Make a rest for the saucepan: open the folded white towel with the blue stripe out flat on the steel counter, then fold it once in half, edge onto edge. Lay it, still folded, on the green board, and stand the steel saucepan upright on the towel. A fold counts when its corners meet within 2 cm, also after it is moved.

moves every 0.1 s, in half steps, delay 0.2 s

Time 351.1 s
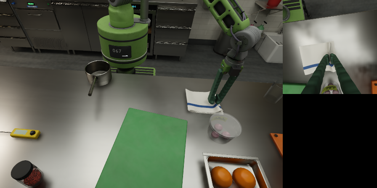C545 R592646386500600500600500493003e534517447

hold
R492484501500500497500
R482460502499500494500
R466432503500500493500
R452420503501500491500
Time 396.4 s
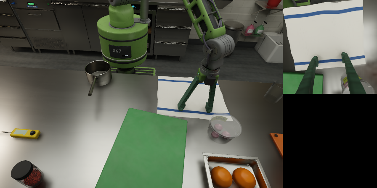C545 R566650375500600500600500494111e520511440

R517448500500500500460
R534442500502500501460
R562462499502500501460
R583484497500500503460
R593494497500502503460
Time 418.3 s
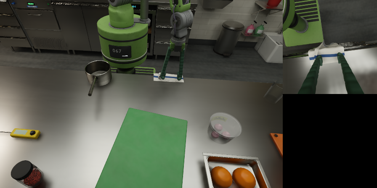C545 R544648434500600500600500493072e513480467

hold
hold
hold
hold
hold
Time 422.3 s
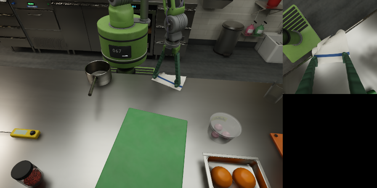C545 R536649426500600500584500446116e509481462

hold
hold
hold
hold
hold
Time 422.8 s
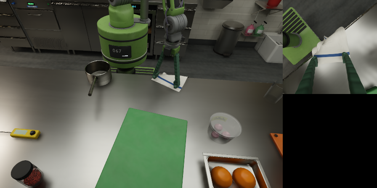C545 R536649425500600500581500442116e509481461

hold
hold
R498506482502504501500
R496506460502506501500
R496506441500508500500
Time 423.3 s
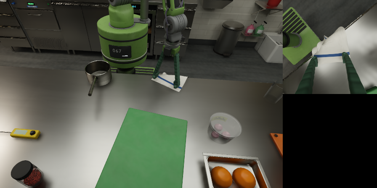C545 R535649425500600500581500442116e509481461

R497506432500508500500
R499506426499508502500
R500506424499510502500
R500506434500518500500
R502506442500526500500
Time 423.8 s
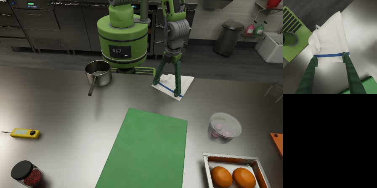C545 R535649408500600500577500436116e507486454

R505506445499530502500
R508506447499534502500
R508506461500534500500
R506506477500534500500
R505506493499534502500
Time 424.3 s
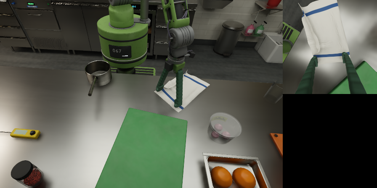C545 R536649393500600500557500418116e506492447

R507506505499532502500
R504506508500526500500
R503506507500518500500
R501506506500510500500
hold
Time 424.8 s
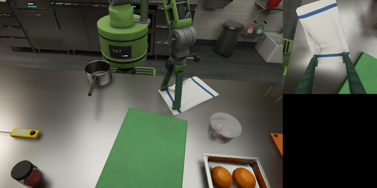C545 R537649392500600500534500406116e507493446

hold
hold
R499486502
R503466500500500500490
R519444494500500500490
R539436486500500500460
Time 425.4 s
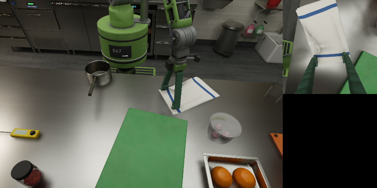C545 R538648392500600500531500405116e507492447

R562448478500500500460
R580464471500498500460
R585474470500498500460
R581478472500498500466
R563480476
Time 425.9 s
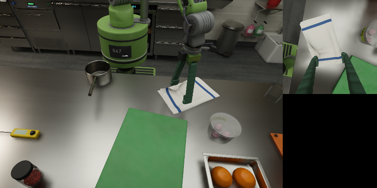C545 R550635388500600500532500405106e510491450

R544486482
R523494492500500497500
hold
hold
hold
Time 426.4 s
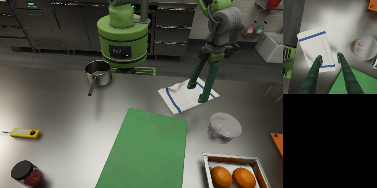C545 R566630382499600500532500405072e517497449

hold
hold
R494500508500488500532
R490502517500474500500
R485502528500458500500
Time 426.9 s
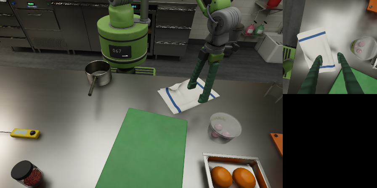C545 R565630382500600500534500406072e517497449

R480504535500444500500
R476506542500438500500
R474506543502436501500
R474504543502434501500
R476506542502434501500
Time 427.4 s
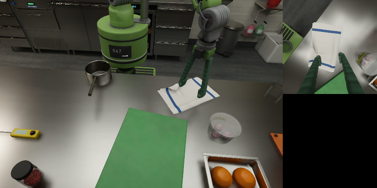C545 R560631391500600499573499432088e514491453

R476504542500434500500
R477504543500434500500
R476504544502436501500
R474506543502436501500
R476506542502436501500
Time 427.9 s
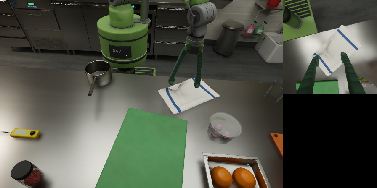C545 R553633403501600499599499488104e511484459

R478504538502440501500
R482504529502454501500
R489504519500468500500
R492502511502484501500
hold
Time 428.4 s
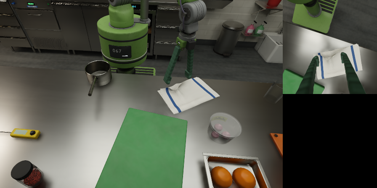C545 R548634413501600500592500540104e508479464

R500500500500500500500
hold
R500500500
hold
hold
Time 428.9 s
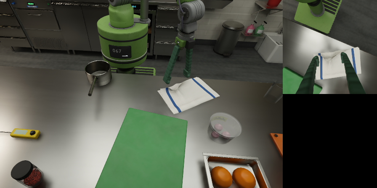C545 R547634414501600500590500544104e508479464

hold
R500516490500498500500
R501534478
R502546477500498500500
R502548484500496500500
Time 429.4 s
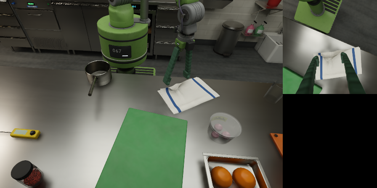C545 R547637413500600500590500545104e508480463

R500544493
R501540496
R500528500
R500514500
R500506500
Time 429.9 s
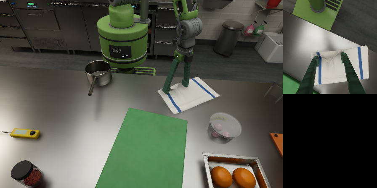C545 R547648409500600501589500546104e512488455

R500506500500500500529
hold
R502508501
hold
R499510502
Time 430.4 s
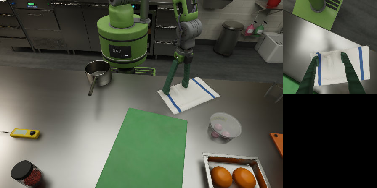C545 R547649409500600500589500546104e513489455

hold
R499508502500502500500
R504506501500504500500
R512504501500508500500
R519504501500514500500
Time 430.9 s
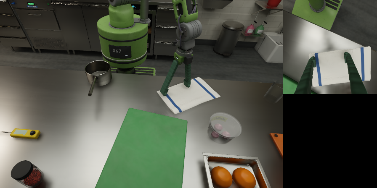C545 R548650409500600500589500545133e513489455

R522504501500516500500
R519504501500514500500
R514504500500510500500
R509504501500506500500
R504504501
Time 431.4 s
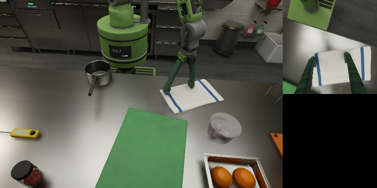C545 R552650409500600500594500535133e516490455

hold
hold
R500484500
R500464497500500500490
R497452490500490500460
R497450480500478500460
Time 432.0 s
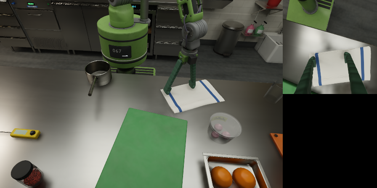C545 R553649409500600500594500533133e516490456

R495464469503460500460
R493480461503446500460
R491492457502440501460
R491494454500440500460
R491494454500440500460
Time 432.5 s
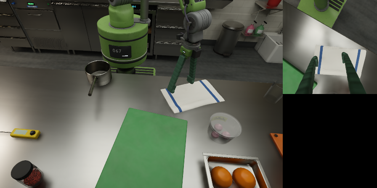C545 R552638403501600501581499559108e511486456

R491494454500440500460
R491494454500440500465
R491494454500440500500
R491494454501440498500
R491494454501440498500
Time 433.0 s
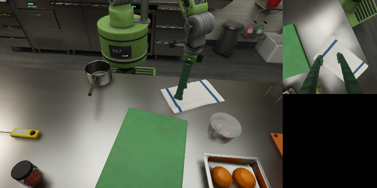C545 R549637390500600502536498593063e510491450

R491494457500442500500
R492494460498446499500
R495496469498458499500
R496498478500472500500
R499498487500486500500
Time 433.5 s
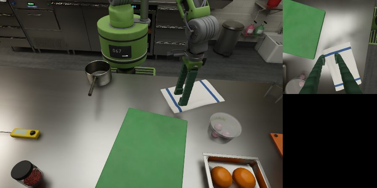C545 R547635378499600503481497598046e508496444

hold
hold
hold
hold
R502516501
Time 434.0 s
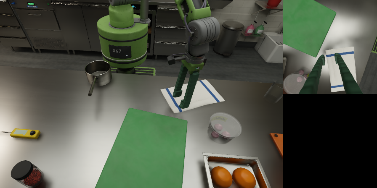C545 R546634375499600503468497595046e508498442

R504532501
R504542501
R503544500
R500542500
R501536498
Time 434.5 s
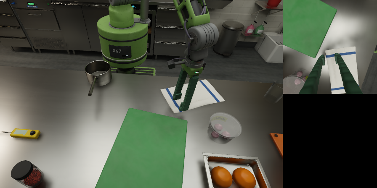C545 R547640375499600503468496595046e509501441

R500526500
R500514500
hold
R500504500
R500504500498498499460
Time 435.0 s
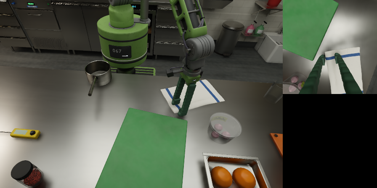C545 R547648375499600503468496595046e511505438

R500504500498498499460
R500504500500500500460
hold
hold
R500504500498500499460
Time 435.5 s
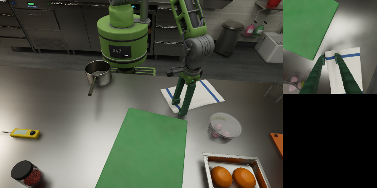C545 R547648375499600503468497595046e511505438

R500504500498500499490
R500504500500500500490
R500506500500500500491
R500506500498500499495
R499504502500500500492
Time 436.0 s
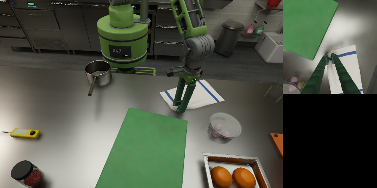C545 R547648375499600503468497595010e511505438

R499506502500500500490
R500506500500500500490
R500504500500500500493
R500506500500500500493
R500506500498500499493
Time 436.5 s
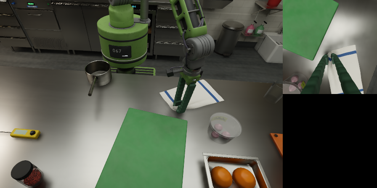C545 R547648375499600503468497595013e511505438

R500504500498500499493
R500504500500500500494
hold
hold
hold
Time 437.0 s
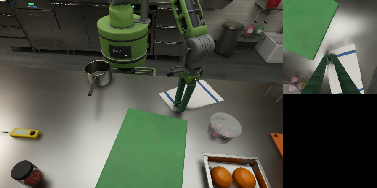C545 R547648375499600503468497595003e511505438

hold
hold
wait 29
R495486497498500499500
R489466492
R480452483496500499500
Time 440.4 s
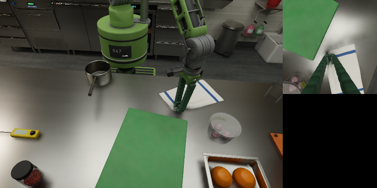C545 R547648375499600503468497595003e511505438

R471454475
R461468462
R449488454500500500500
R444498451
R445500449
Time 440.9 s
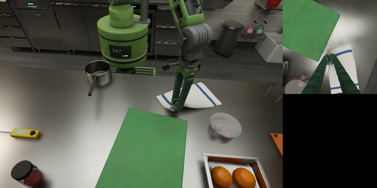C545 R540638369500600500468500595002e505499440

R447502450
R447504450
R446506452499498502500
R445506449
R447506450498498499500
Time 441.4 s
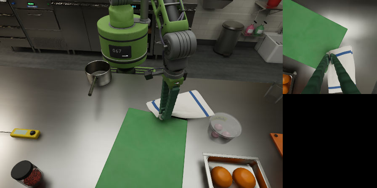C545 R525638356500600501468499595002e497505432

R448506449498496499500
R450506445499494502500
R456504442
R463504437496496499500
R469504434493494500500
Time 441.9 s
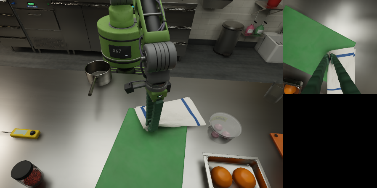C545 R510640342500600501465499594002e490514425

R475504431493494500500
R479506429491494499500
R479506426487494498500
R480504427481496499500
R484504425476496500500
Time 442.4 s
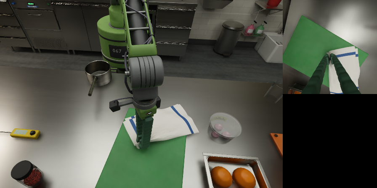C545 R502641323501600497460503592002e485530417

R484504425474494499500
R486504436475494497500
R489504450480496498500
R495500472
R500502490496500499500
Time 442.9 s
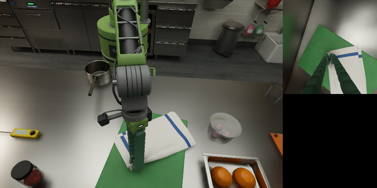C545 R497642304503597478456521587002e482537415

hold
hold
hold
R500500500500500500524
R500498500
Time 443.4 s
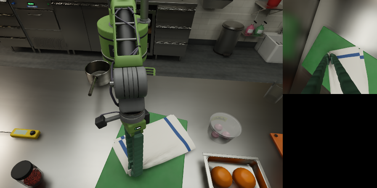C545 R496642301504596473455526586002e481536415

R499492502
R499480504
R499466509500500500540
R501458520502500501540
R501458530504500501540
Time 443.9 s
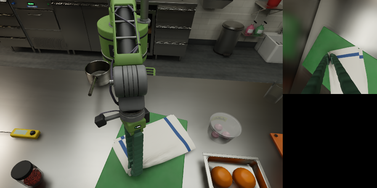C545 R496640301504596473455526586005e481534415

R503468544513500502540
R506480558525500503540
R509490563529500504540
R511496564529500504540
R508496555524500505540
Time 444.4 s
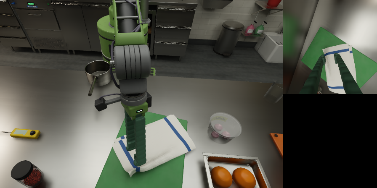C545 R497631311503598482455518588046e481525418

R505498538518500503536
R502498518
hold
hold
R500502500
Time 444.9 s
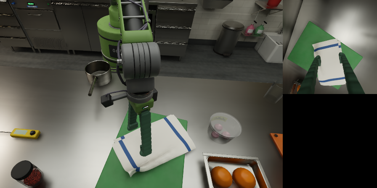C545 R499630323500600499455501589091e483530417

hold
hold
R499502504500512500516
R500504507500524500500
R499504512500538500500
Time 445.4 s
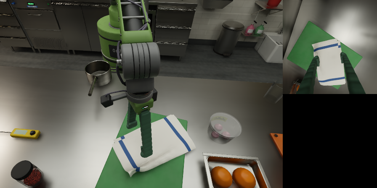C545 R499630323500600500455500589100e483530417

R500506517500550500500
R499508519501556498500
R499508519503558500500
R499508519502560501500
R501510520500562500500
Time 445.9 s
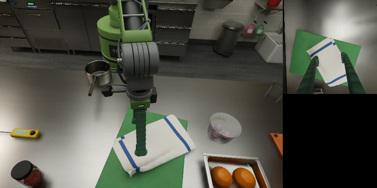C545 R499632327501600500492500600111e483524419

R499508522501562498500
R499508519501560498500
R499510519502560501500
R501508520502560501500
R499508519501560498500
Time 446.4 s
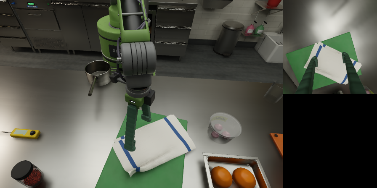C545 R499634332501600500549499587116e483518421

R499508519501560498500
R499506519500558500500
R499508519502554501500
R500506514503542500500
R500504507501528498500
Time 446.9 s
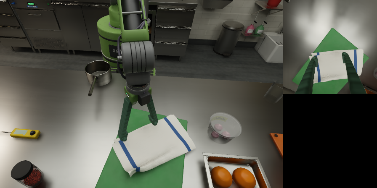C545 R498636337501600500588499547116e483513424

R499502504500516500500
R500500503
hold
hold
hold
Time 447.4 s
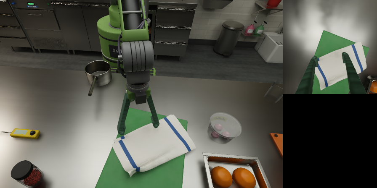C545 R498637339502600500597498524116e483512424

R500514500
R500530500
R500536500
R500530500
R500522500
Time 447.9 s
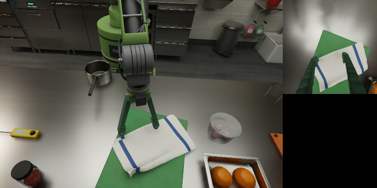C545 R498640339502600501597498524116e483513424

R500514500
R500506500
R500506500500498500512
R505508503501496498500
R510508507501494498500
